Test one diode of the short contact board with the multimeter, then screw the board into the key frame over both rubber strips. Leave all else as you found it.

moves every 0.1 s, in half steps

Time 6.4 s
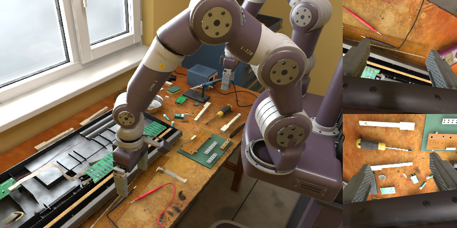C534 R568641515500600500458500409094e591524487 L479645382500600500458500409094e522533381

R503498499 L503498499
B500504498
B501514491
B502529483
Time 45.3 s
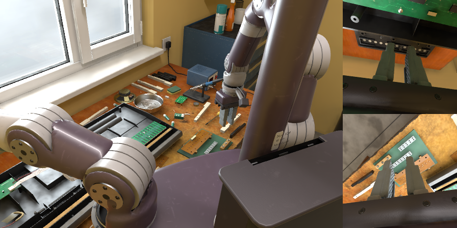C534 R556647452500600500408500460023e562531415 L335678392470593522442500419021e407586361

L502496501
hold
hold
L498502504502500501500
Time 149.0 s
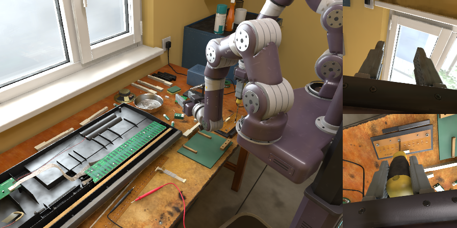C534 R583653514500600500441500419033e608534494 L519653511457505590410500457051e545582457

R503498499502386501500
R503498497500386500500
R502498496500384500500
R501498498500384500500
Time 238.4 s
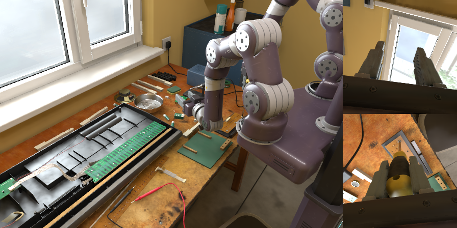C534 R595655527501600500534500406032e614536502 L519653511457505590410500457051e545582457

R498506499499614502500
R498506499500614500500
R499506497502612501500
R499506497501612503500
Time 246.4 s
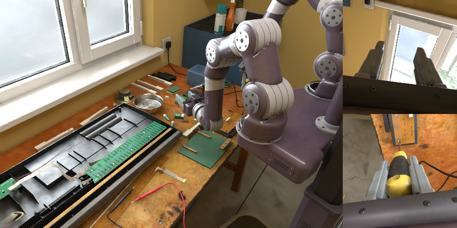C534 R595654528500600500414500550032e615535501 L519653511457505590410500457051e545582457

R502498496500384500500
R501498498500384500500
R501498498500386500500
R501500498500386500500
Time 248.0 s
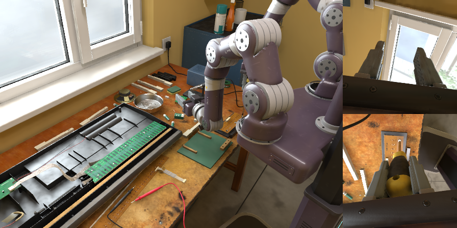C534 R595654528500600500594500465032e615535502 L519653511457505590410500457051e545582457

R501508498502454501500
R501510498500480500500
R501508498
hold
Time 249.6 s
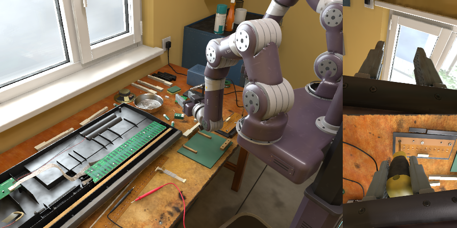C534 R595656527501600500447501415032e614536502 L519653511457505590410500457051e545582457

R501506498499606502500
R501506498499582502500
R499506497500556500500
R499506497500542500500
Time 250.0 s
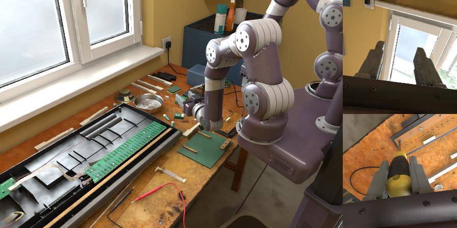C534 R595656527501600500412501453032e614536502 L519653511457505590410500457051e545582457

R501506498501540503500
R501506498501538503500
R501504498499538502500
R500506500500538500500
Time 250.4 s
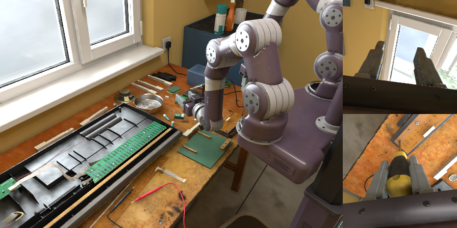C534 R595656527500600500402500478032e614536502 L519653511457505590410500457051e545582457

R500506500500538500500
R501498498500486500500
hold
hold
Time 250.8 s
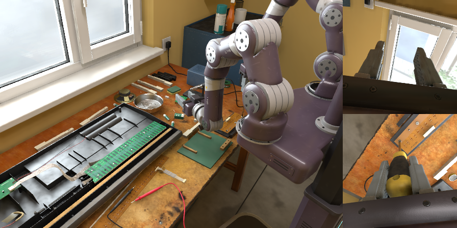C534 R595656528500600500403500475032e614536502 L519653511457505590410500457051e545582457

hold
hold
R501504498502514501500
R501508498502526501500
R501512498502530501500
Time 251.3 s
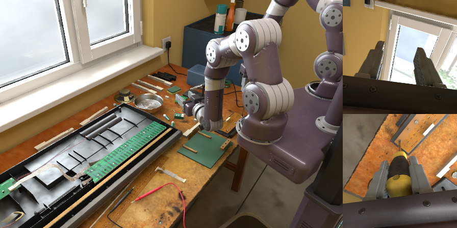C534 R595656527500600500401500484032e614536502 L519653511457505590410500457051e545582457

R500516500500530500500
R500520500500532500500
R501522498501532503500
R503522499501530503500
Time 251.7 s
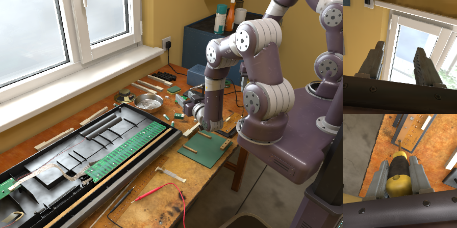C534 R595656527501600500400501506032e614537502 L519653510457505590410500457051e545582457

R502522501501530503500
R500522500500532500500
R500522500500532500500
R503522499501530503500
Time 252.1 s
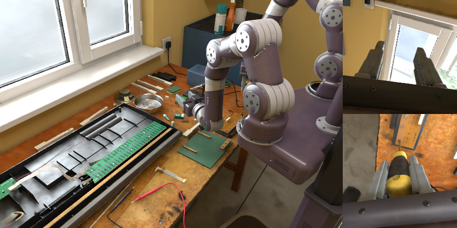C534 R594656528501600500404501527032e614537502 L519653510457505590410500457051e545582457

R503522499501528503500
R503522499499520502500
hold
hold
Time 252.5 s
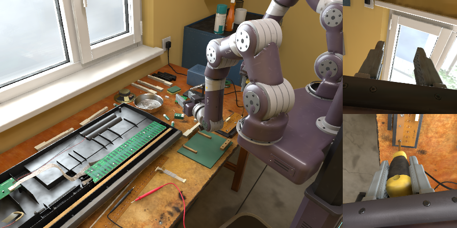C534 R595656528500600500409500540032e614537503 L519653510457505590410500457051e545582457

R501522498
R501522498502502501500
R501514498502512501500
R503510499499522502500
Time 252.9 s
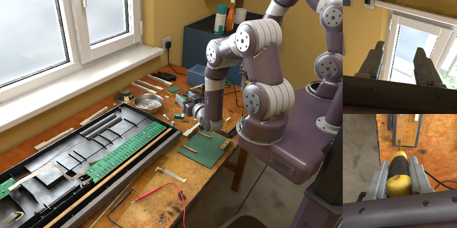C534 R595656527500600501410500543032e614537502 L519653510457505590410500457051e545582457

R502512501499528502500
R503516499500530500500
R501518498502530501500
R501522498502530501500
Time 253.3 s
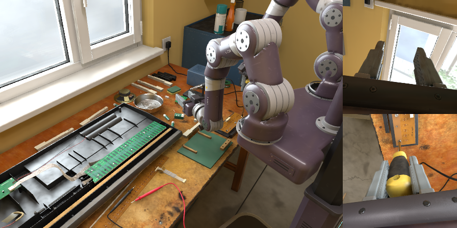C534 R595656528500600500421500561032e614537502 L519653511457505590410500457051e545582457

R503522499500528500500
R502522501499528502500
R503522499499530502500
R503522499500528500500
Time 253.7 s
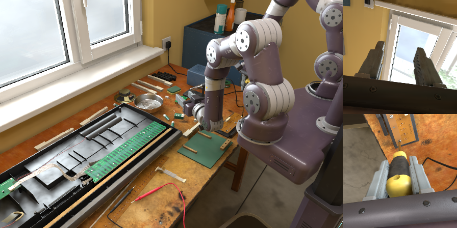C534 R595656528500600500435500576032e614537503 L519653511457505590410500457051e545582457

R503522499502518501500
hold
R503522499
hold
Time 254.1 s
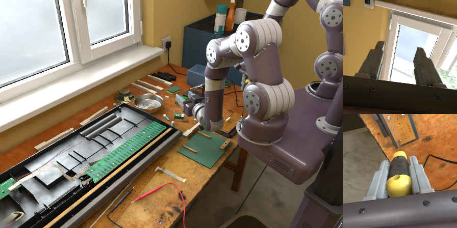C534 R595656528500600501441500581032e614537502 L519653510457505590410500457051e545582457

R503520499
R503504499500490500500
R503490499500472500500
R501488498500438500500
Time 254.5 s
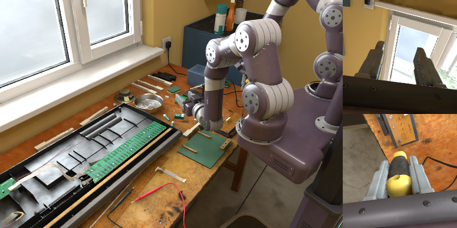C534 R595655528500600501430500571032e614536502 L519653511457505590410500457051e545582457

R501488498500406500500
R502496496500388500500
R502498496500386500500
R502500496500386500500
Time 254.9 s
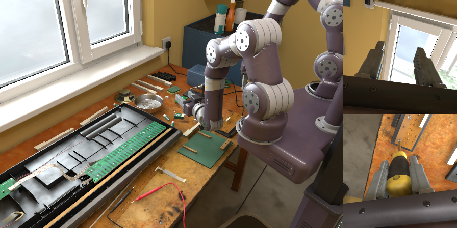C534 R595654527500600501400500500032e615535501 L519653511457505590410500457051e545582457

R501498498500386500500
R501498498500386500500
R501498498501384498500
R503500497501384498500
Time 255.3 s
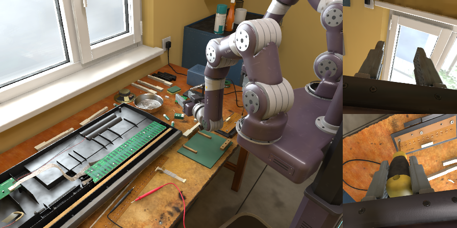C534 R595654527500600501433500426032e615535501 L519653511457505590410500457051e545582457

R503500497500386500500
R503498499500386500500
R501498498500386500500
R501498498500386500500
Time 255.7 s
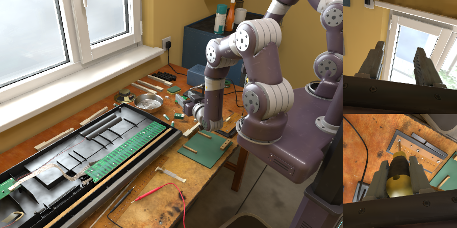C534 R595654527500600500509500400032e615535501 L519653511457505590410500457051e545582457

R501498498500386500500
R502498501502386501500
R502498501502386501500
R503498499500384500500
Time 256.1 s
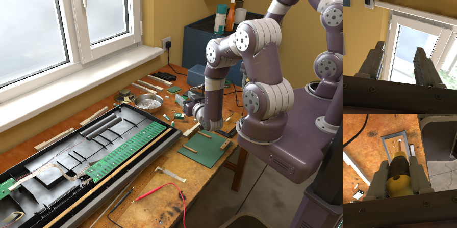C534 R595654528500600500579500439032e615535501 L519653511457505590410500457051e545582457

R501500498500390500500
R501506498500420500500
R501510498500454500500
R500510500502480501500
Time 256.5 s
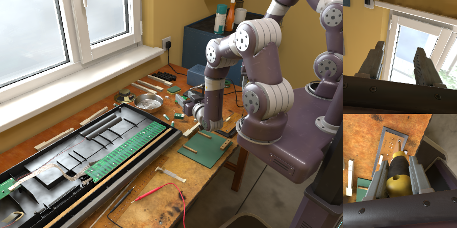C534 R595656528500600500599500485032e615536502 L519653511457505590410500457051e545582457

R501506498
R501508498500500500500
hold
hold
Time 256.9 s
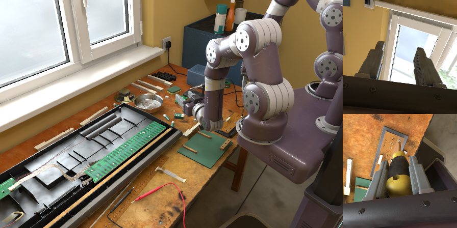C534 R595656528500600500599500486032e614536502 L519653511457505590410500457051e545582457

hold
R501506498500544500500
R502506496500588500500
R502506496501610503500
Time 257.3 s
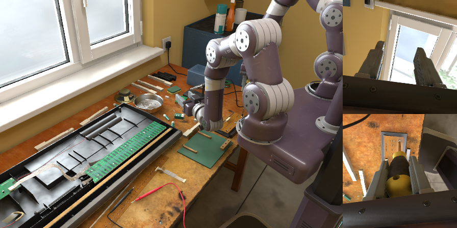C534 R595656528500600501586500449032e614536502 L519653511457505590410500457051e545582457

R502506496501612503500
R501506498499612502500
R499506497500614500500
R499504497500614500500
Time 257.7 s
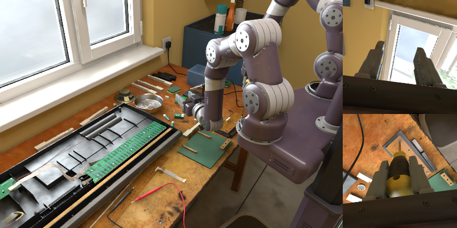C534 R595656527501600501523501403032e614536502 L519653511457505590410500457051e545582457

R501504498500612500500
R501504498499612502500
R501504498501608503500
R501504498501582503500
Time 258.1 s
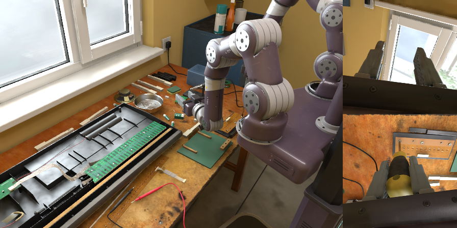C534 R595656527500600501450501414032e614536502 L519653511457505590410500457051e545582457

R501504498500554500500
R498504499500542500500
R501504498500538500500
R501504498501538503500
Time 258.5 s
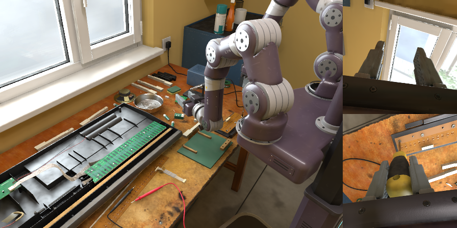C534 R595656527500600500427501432032e614536502 L519653511457505590410500457051e545582457

R501504498501538503500
R501504498500538500500
R500504500500538500500
R501504498500538500500
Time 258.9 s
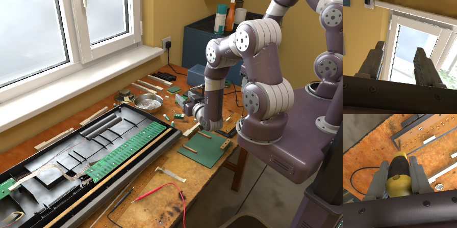C534 R595656527501600500411501454032e614536502 L519653511457505590410500457051e545582457

R501504498502538501500
R501504498502538501500
R501504498499538502500
R501498498500498500500
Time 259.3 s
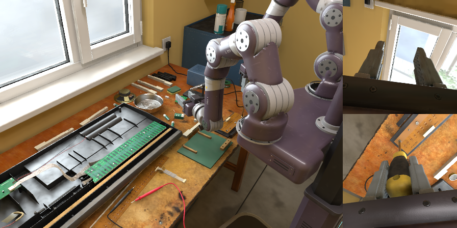C534 R595656527500600500403500477032e614536502 L519653511457505590410500457051e545582457

R501498498
hold
hold
hold
R501504498500512500500
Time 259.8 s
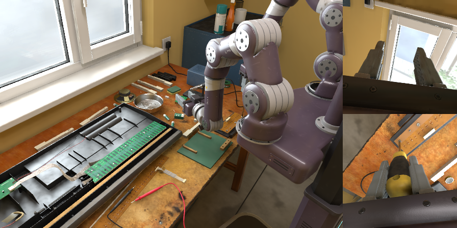C534 R595656527501600501405501468032e614536502 L519653511457505590410500457051e545582457

R501508498499524502500
R501512498499530502500
R501516498499530502500
R501520498499532502500
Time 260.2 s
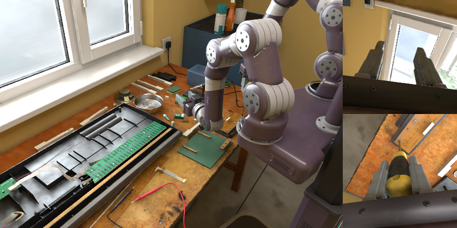C534 R595656528500600500401500487032e614537502 L519653511457505590410500457051e545582457

R501522498499532502500
R501522498499532502500
R501522498499530502500
R501522498499530502500
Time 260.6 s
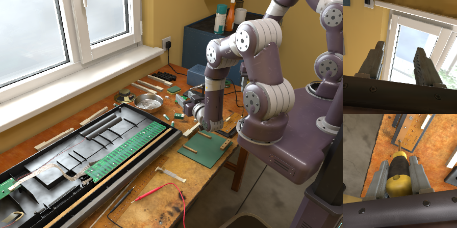C534 R595656528500600500400500509032e614537503 L519653510457505590410500457051e545582457

R501522498499530502500
R501522498499532502500
R501522498499530502500
R501522498499520502500
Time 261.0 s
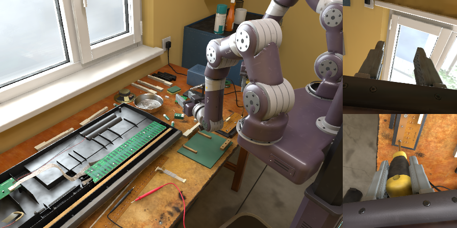C534 R595656528501600500405500530032e614537503 L519653510457505590410500457051e545582457

hold
hold
R503516499499514502500
R503510499499528502500
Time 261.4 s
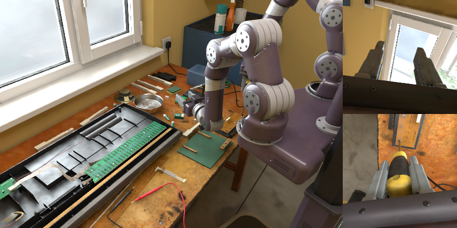C534 R595656528500600500407500536032e614537503 L519653510457505590410500457051e545582457

R501512498500534500500
R501516498502536501500
R502520496502536501500
R503522499501536503500
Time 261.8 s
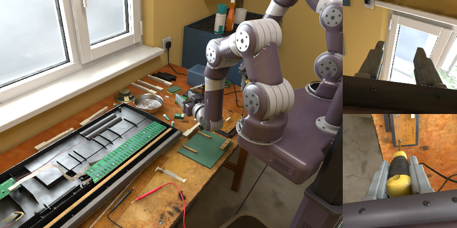C534 R595656528501600501419500558032e614537502 L519653510457505590410500457051e545582457

R503522499499536502500
R503522499499534502500
R503522499500522500500
hold
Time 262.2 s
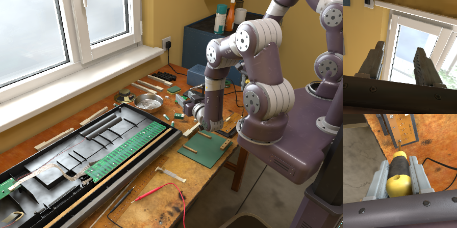C534 R595656528500600500432500574032e614537503 L519653510457505590410500457051e545582457

hold
R503522499
R503522499499500502500
R503514499499488502500
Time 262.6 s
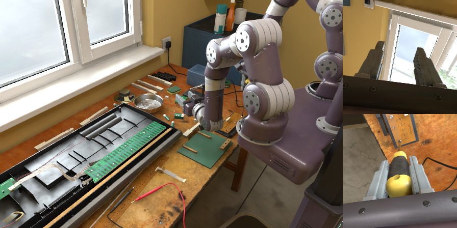C534 R595656528500600500433500574032e614537503 L519653510457505590410500457051e545582457

R503508499500476500500
R501500498500480500500
R501494498
R502486496
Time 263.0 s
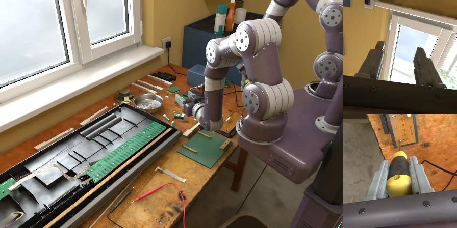C534 R594656528500600500425500566032e614536502 L519653511457505590410500457051e545582457

R503478497
R502476496
R501480498
R500488500
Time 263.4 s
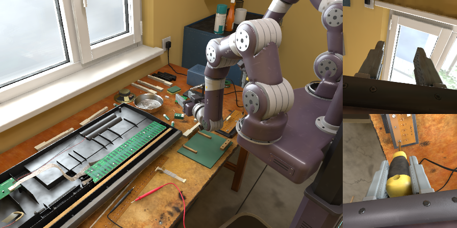C534 R595652528500600500425500566032e616534500 L519653511457505590410500457051e545582457

R500494500
hold
hold
R502508496
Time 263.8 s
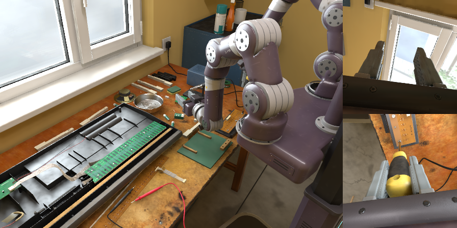C534 R595651528500600500425500566032e616533500 L519653511457505590410500457051e545582457

R502518496
R501524498
R501524498
R501516498500494500500
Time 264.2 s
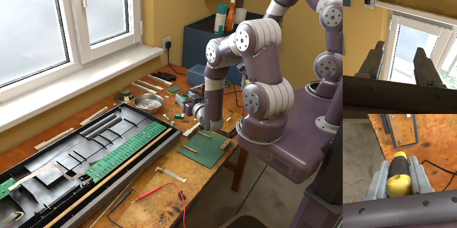C534 R595656528500600500425500566032e614536502 L519653511457505590410500457051e545582457

R501506498500490500500
R501500498500492500500
R501494498
R501486498
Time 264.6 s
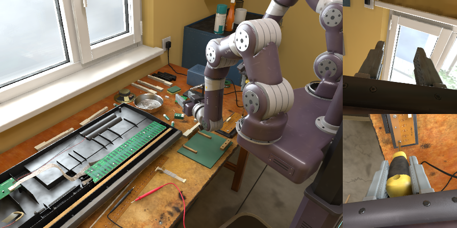C534 R595656528500600500422500562032e614536502 L519653511457505590410500457051e545582457

R501478498
R501476498
R501478498
R501486498
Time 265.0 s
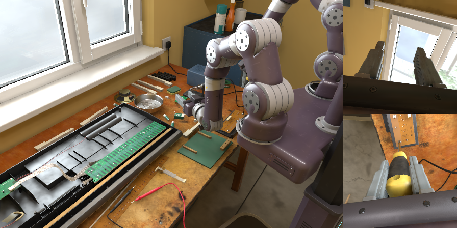C534 R595651528500600500422500562032e616534500 L519653511457505590410500457051e545582457

hold
hold
R501508498500504500500
R501518498502510501500
